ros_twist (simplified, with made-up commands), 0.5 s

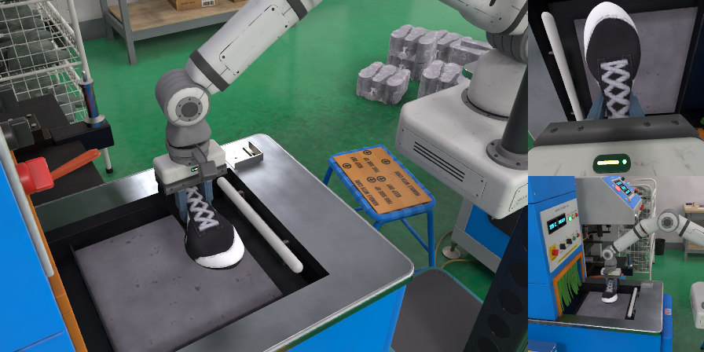R 163 665 925, 0 -1 -100, 0 100 -1, 33. Camera -467 910 1509, 68 -42 -61, -52 -85 0

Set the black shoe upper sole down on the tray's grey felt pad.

twist: {linear: {x: 0.017, y: 0.072, z: -0.129}, angular: {x: -0.01, y: 0.00, z: -0.01}}
gripper: {position: 0.032}
